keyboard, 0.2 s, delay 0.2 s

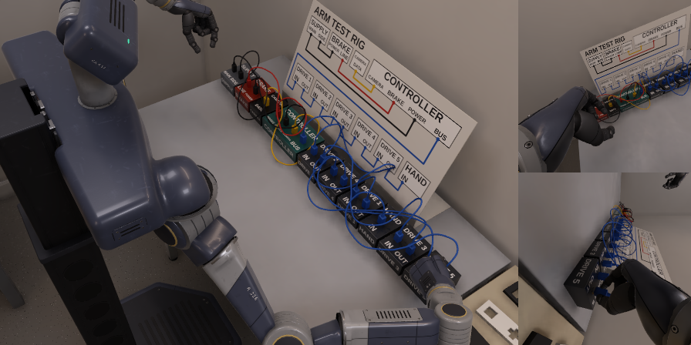R 405 1046 625, 60 64 47, -57 -6 82, 2, tips 15 35 124, 16 59 125, 7 45 62, -10 43 56, -22 42 51. L -136 804 1157, 19 94 -29, -84 0 -54, 15, tips 15 -26 124, 15 -68 125, 7 -43 74, -10 -40 66, -21 -39 59. Base. Camera 1117, 0 74 67, 100 0 0

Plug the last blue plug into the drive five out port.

R> d1 f6 s1 i3 j1 x2 L> x1
